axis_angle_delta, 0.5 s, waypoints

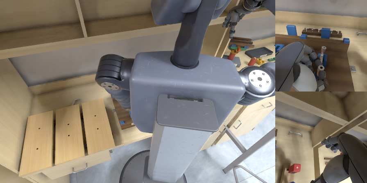R 446 -245 1287, 0 0 -100, 100 0 0, 96, tips 15 -12 123, 21 106 124, 4 106 125, -13 107 122, -28 104 102. L 417 -96 828, 58 -32 -75, -61 -78 -14, 1, tips 18 -34 106, 19 -57 108, 6 -45 63, -10 -43 56, -22 -42 51. Base. Camera -339 81 1624, 68 10 -72, 14 -99 1

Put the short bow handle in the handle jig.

right position: 0.0 -0.1 0.0
left position: 0.0 0.0 -1.7; rotation: -0.66 -0.75 -0.03 1.9; gripper: 0.0; thumb: 0.1 -0.7 -0.3; index: 0.2 0.9 -0.5; middle: 0.0 0.0 0.0; ring: 0.0 0.0 0.0; little: 0.1 0.0 0.0
base: 0.0 0.0 0.0
